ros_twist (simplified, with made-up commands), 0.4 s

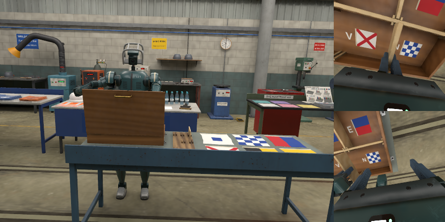R 367 -289 230, -1 -1 -100, 0 -100 1, 110. L 340 -78 116, 0 0 -100, -2 -100 0, 8. Base. Camera 2500 333 663, -98 0 -20, 0 100 3

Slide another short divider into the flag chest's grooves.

right_twist: {linear: {x: 0.000, y: 0.000, z: 0.000}, angular: {x: 0.00, y: 0.00, z: 0.00}}
right_gripper: {position: 0.110}
left_twist: {linear: {x: 0.000, y: 0.000, z: -0.019}, angular: {x: 0.00, y: 0.00, z: 0.00}}
left_gripper: {position: 0.000}
cmd_vel: {linear: {x: 0.000, y: 0.000}, angular: {z: 0.000}}
